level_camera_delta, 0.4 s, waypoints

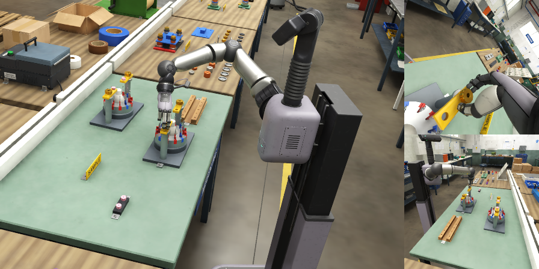R -42 829 1454, 0 100 1, 4 1 -100, 35, tips 13 16 104, 20 63 105, 5 63 105, -8 34 55. Base. Camera 1000, 6 51 86, 99 -11 0

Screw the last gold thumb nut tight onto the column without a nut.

R499500498499394500500t500499500m500500500r500500499 B500500500
